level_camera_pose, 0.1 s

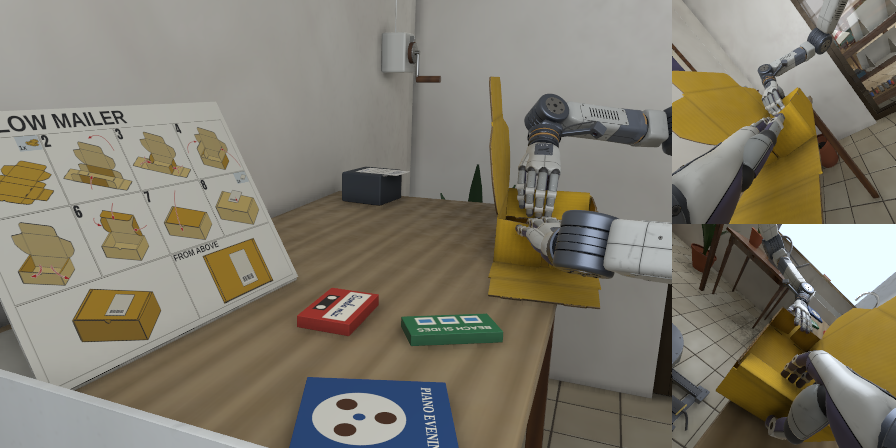R 411 251 1133, -6 99 -14, -33 -15 -93, 57, tips 16 14 124, 21 85 125, 4 86 125, -13 85 122, -27 79 109. L 342 298 864, 8 84 53, -12 54 -83, 29, tips 55 -104 74, 27 -142 98, 4 -153 102, -18 -145 98, -40 -121 88. Base. Camera 1079, 0 24 97, 100 0 0
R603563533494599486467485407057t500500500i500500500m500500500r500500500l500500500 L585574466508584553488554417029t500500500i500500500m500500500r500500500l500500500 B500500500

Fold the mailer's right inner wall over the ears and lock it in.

R604569536498600491466491406041t500501500i500493501m500496500r500499500 L586578466508587549487550414027i502503503m500501500r499504504l500498497
